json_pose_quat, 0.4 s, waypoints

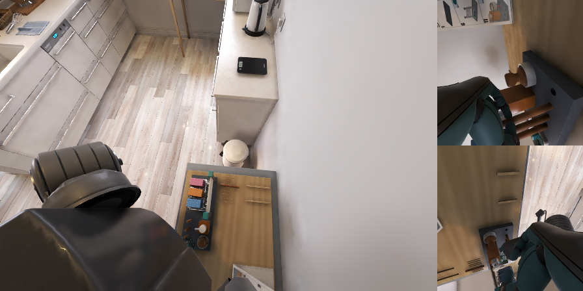R -90 -136 259, 94 29 -18, -31 50 -81, 9, tips 18 30 107, 18 64 108, 7 44 74, -10 40 66. L 5 47 109, 62 67 -41, -73 68 1, 1, tips 18 -34 106, 19 -56 108, 6 -45 62, -10 -43 56. Base. Camera 197 45 886, 25 30 -92, 77 -64 0
{"right": {"position": [-0.090, -0.136, 0.259], "rotation": [0.605, -0.455, 0.619, -0.210], "gripper": 0.009, "thumb": [0.018, 0.030, 0.107], "index": [0.018, 0.064, 0.108], "middle": [0.007, 0.044, 0.074], "ring": [-0.010, 0.040, 0.066]}, "left": {"position": [0.005, 0.047, 0.109], "rotation": [0.498, -0.335, 0.769, 0.221], "gripper": 0.001, "thumb": [0.018, -0.034, 0.106], "index": [0.019, -0.056, 0.108], "middle": [0.006, -0.045, 0.062], "ring": [-0.010, -0.043, 0.056]}, "base": [0.000, 0.000, 0.000]}

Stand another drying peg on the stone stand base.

{"right": {"rotation": [0.603, -0.455, 0.621, -0.210], "thumb": [0.018, 0.029, 0.106], "middle": [0.007, 0.044, 0.073]}, "left": {"position": [0.005, 0.047, 0.108], "gripper": 0.008, "thumb": [0.017, -0.029, 0.106], "index": [0.018, -0.063, 0.108], "middle": [0.006, -0.044, 0.064], "ring": [-0.010, -0.042, 0.057]}}
